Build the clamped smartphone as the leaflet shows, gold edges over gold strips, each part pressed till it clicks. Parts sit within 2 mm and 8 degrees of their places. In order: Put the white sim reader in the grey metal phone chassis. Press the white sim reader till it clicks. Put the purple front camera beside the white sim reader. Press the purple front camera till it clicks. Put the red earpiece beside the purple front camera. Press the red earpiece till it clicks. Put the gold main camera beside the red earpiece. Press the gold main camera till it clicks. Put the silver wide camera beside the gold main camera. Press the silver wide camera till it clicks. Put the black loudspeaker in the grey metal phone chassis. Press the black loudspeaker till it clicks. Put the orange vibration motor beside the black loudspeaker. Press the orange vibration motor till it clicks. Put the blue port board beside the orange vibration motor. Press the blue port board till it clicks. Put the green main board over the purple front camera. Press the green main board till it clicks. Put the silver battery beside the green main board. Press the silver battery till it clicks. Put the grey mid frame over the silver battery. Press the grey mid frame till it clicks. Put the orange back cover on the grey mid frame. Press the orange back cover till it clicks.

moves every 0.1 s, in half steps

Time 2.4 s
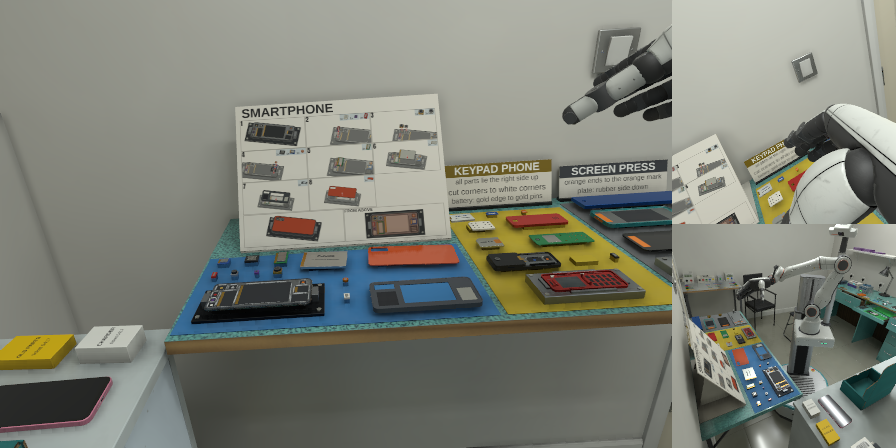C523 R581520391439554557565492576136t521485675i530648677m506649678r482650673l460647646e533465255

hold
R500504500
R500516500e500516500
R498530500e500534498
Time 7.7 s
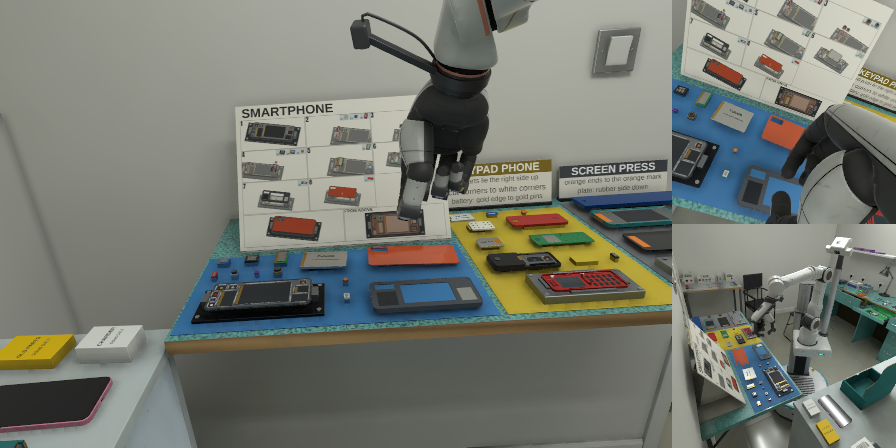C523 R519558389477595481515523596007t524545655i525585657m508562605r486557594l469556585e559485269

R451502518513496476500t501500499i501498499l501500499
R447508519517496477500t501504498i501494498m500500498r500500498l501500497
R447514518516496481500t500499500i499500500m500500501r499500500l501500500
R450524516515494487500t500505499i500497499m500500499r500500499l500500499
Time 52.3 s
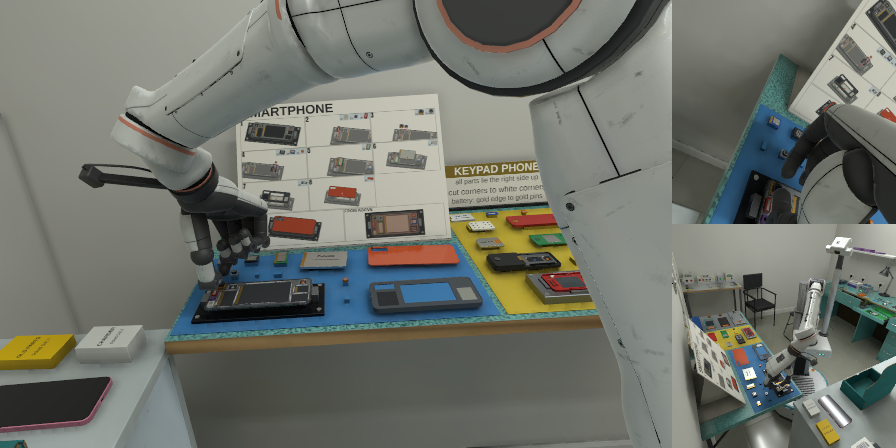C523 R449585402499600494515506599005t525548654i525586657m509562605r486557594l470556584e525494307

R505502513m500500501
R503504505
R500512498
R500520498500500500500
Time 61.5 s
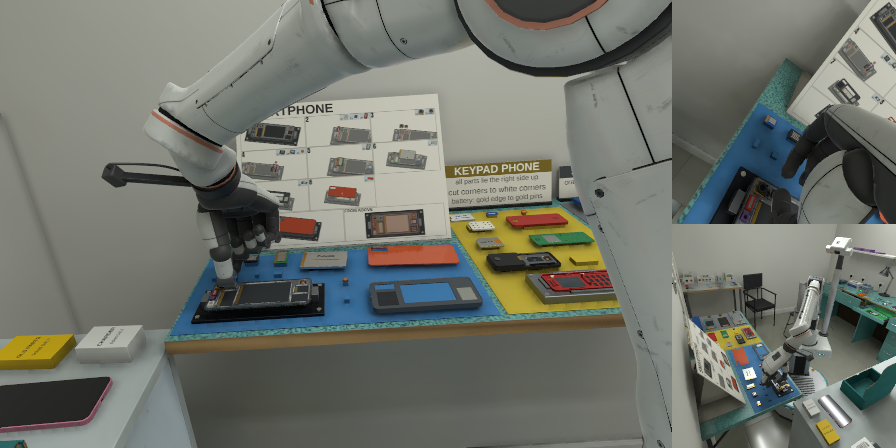C523 R454585404500600494504506600004t524548655i525586657m509561605r486557594l470555585e529492305

R501506504
R502514498
R503518496
R503524496
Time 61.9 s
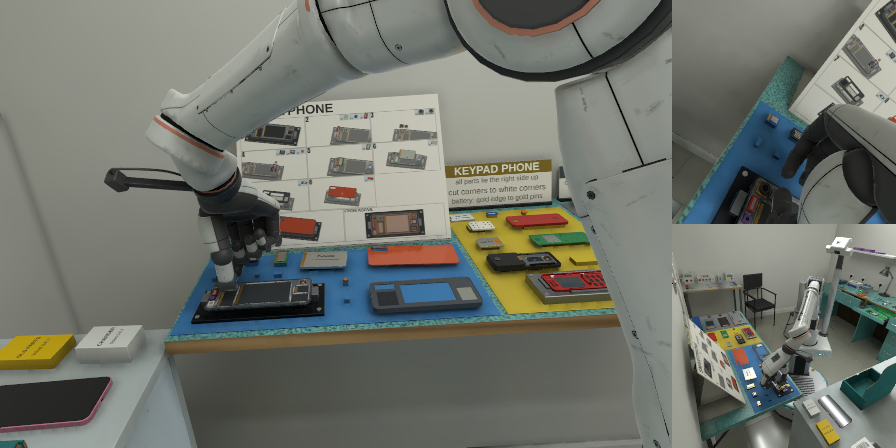C523 R454587404500600493504507600004t524549653i525586657m509561605r486557594l470555585e528493306

R503534496t500499501
R503538496
R503538496t501499504
Rt501498507
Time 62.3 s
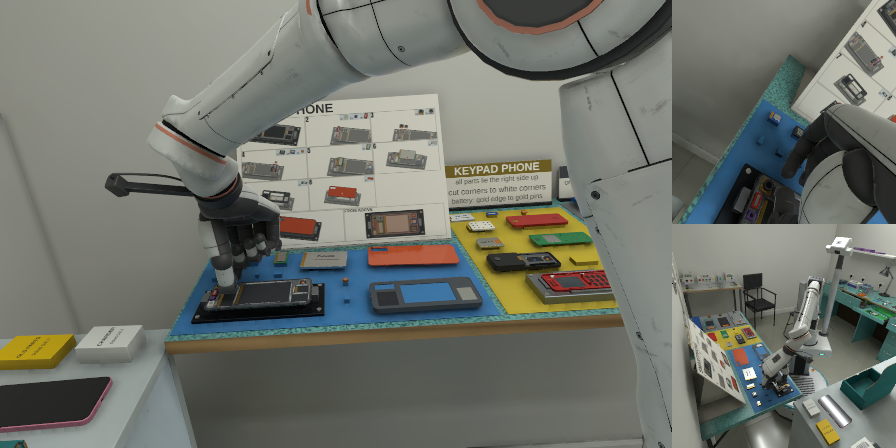C523 R453588404499600494504506600003t523549649i525586657m509561605r486557594l470555585e528493306

R504528501498502498500t502497508
R504508503t502496509
R503490505
R505478503t502496507
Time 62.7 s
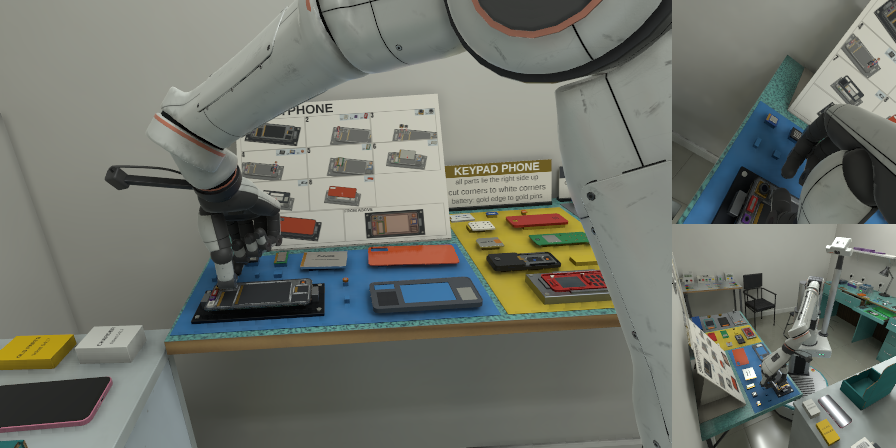C523 R454587404499600493505507600004t524549655i525586657m509561605r486557594l470555585e528493307

R508472500t501496504
R510470500t500500499
R510478500t499502496
R508490500
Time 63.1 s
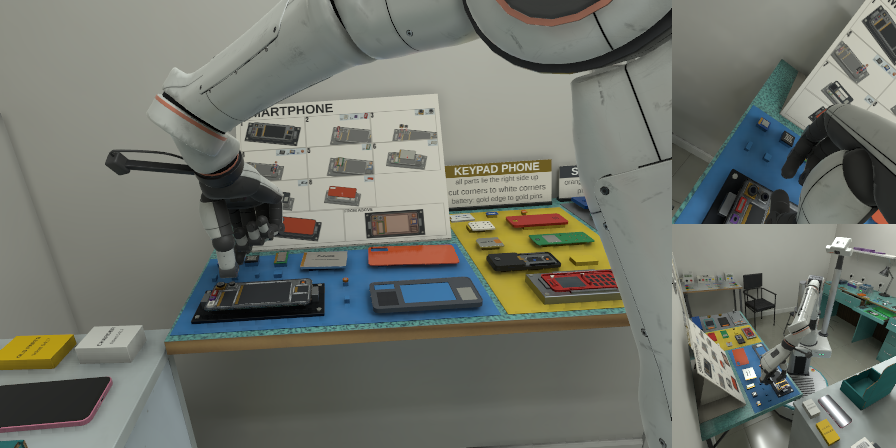C523 R455582405500600493505507600006t525547657i525586657m509561605r486557594l470555585e530492305

hold
R502498498
hold
Rt500498500i500502500
R502496509502500500500
R504494521
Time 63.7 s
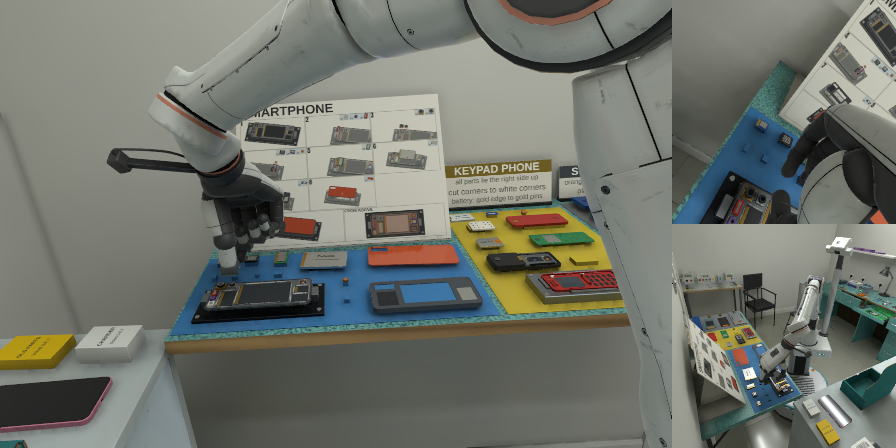C523 R456581405500600494505506600007t524546655i525588657m509561605r486557594l470555585e530492305

R506492540506498499500
R506492559510498500500
R506498569514498501500
R509508571516498499500
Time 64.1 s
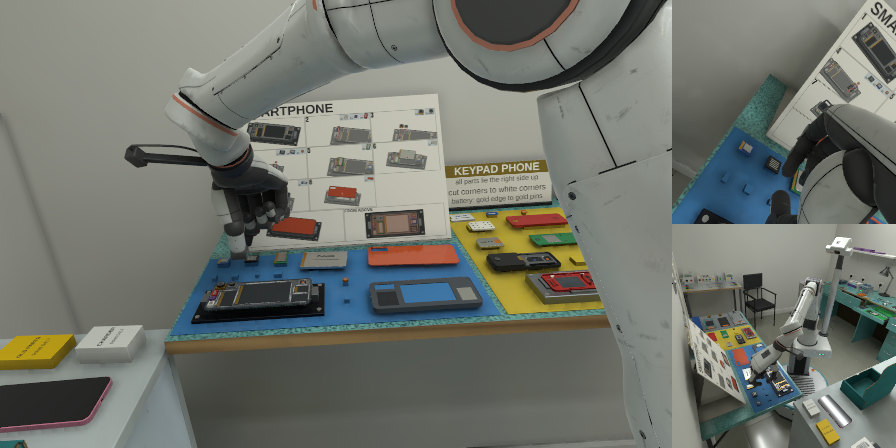C523 R457580420500600501503499600008t524546655i525588657m509561605r486557594l470555585e528494310

R508514561515498499500
R505514546510500500500
R504508531
R503506517504500501500
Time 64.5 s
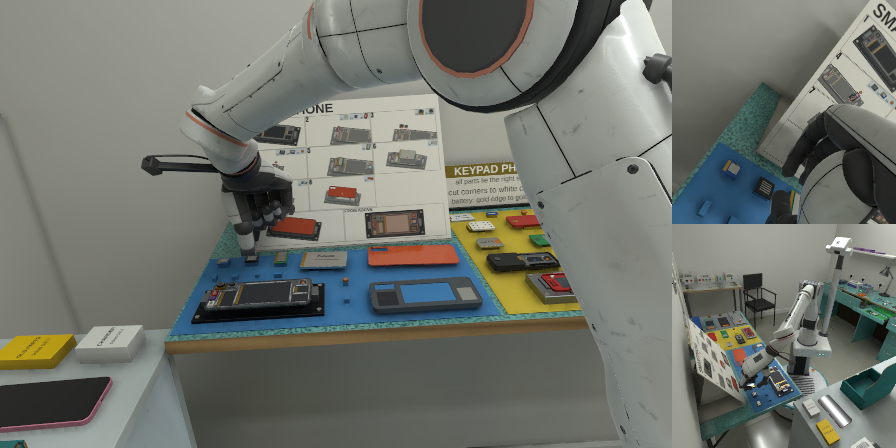C523 R458583429501600506503494600008t524546655i525588657m509561605r486557594l470555585e526497315

R503502507
R502500500
hold
hold
R498510498
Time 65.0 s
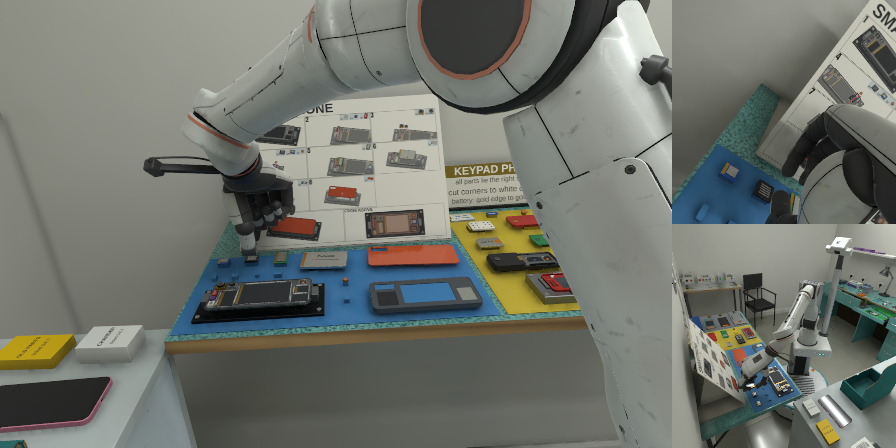C523 R458584431501600508503492600008t524546655i525588657m509561605r486557594l470555585e526498316

R494522499
R492526500
R494524499
R496516497
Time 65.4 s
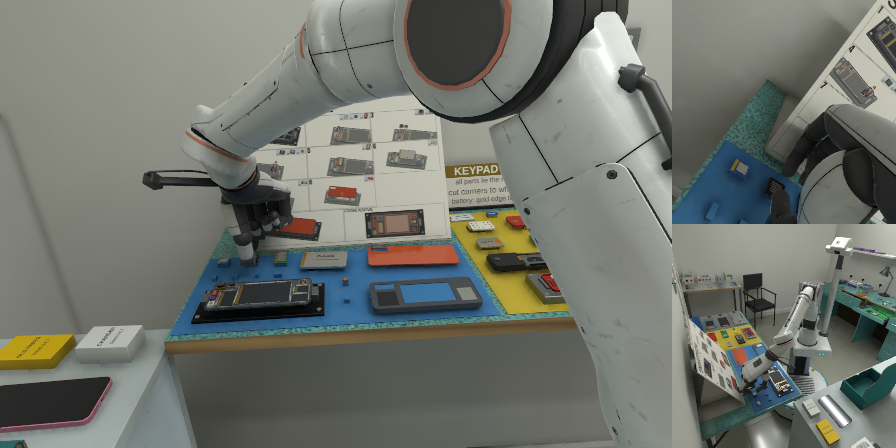C523 R456588431501600508503492600008t524546655i525588657m509561605r486557594l470555585e524499317

R500510498
R502506498
hold
R500500498
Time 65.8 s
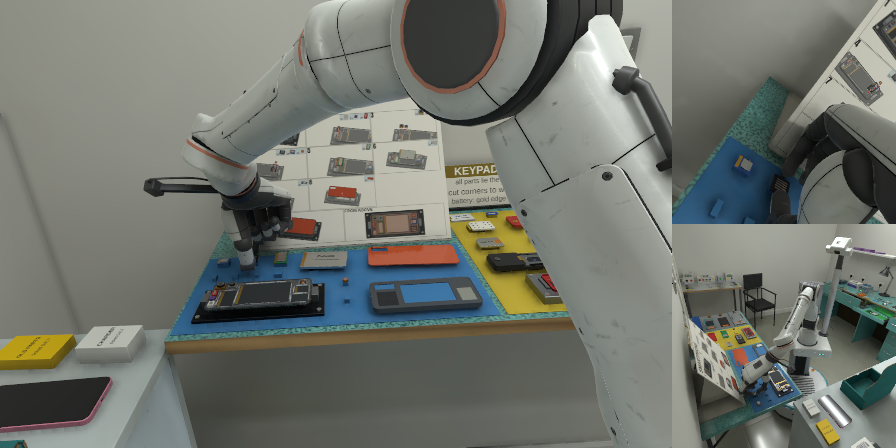C523 R456591431501600508503492600008t524546655i525588657m509561605r486557594l470555585e524499318

hold
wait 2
Rt500506500i500495500
hold
Ri501495500
